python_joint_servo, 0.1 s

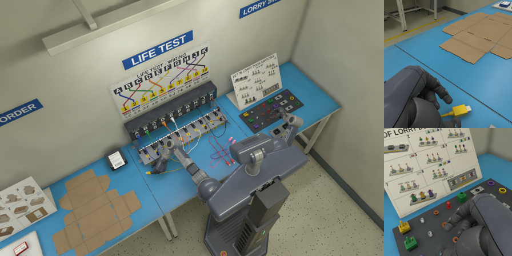R joints 79 23 -15 103 45 -87 15, 395 -511 175, 50 41 -76, 64 -77 0, 12, tips 15 28 124, 15 66 125, 7 43 74, -10 40 66, -21 39 60. L joints -15 43 26 49 -69 -97 153, 550 361 46, 36 53 -77, 82 -57 0, 13, tips 15 -27 124, 15 -66 125, 6 -43 74, -10 -40 66, -21 -39 60. Torso joints 600. Base. Camera -351 506 1855, 48 -25 -84, -53 -85 -5
right.servo_j([1.376, 0.407, -0.255, 1.790, 0.791, -1.515, 0.255])
right.gripper.move(0.012)
right.move_thumb(0.015, 0.028, 0.124)
right.move_index(0.015, 0.066, 0.125)
right.move_middle(0.007, 0.043, 0.074)
right.move_ring(-0.010, 0.040, 0.066)
right.move_little(-0.021, 0.039, 0.060)
left.servo_j([-0.267, 0.742, 0.457, 0.848, -1.201, -1.702, 2.662])
left.gripper.move(0.013)
left.move_thumb(0.015, -0.027, 0.124)
left.move_index(0.015, -0.066, 0.125)
left.move_middle(0.006, -0.043, 0.074)
left.move_ring(-0.010, -0.040, 0.066)
left.move_little(-0.021, -0.039, 0.060)
torso.move(0.600)
base.move(0.000, 0.000, 0.000)

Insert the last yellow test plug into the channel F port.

right.gripper.move(0.011)
right.move_thumb(0.014, 0.029, 0.124)
right.move_middle(0.006, 0.043, 0.074)
left.servo_j([-0.232, 0.750, 0.455, 0.816, -1.203, -1.669, 2.666])
left.gripper.move(0.012)
left.move_thumb(0.016, -0.027, 0.124)
left.move_little(-0.021, -0.039, 0.059)
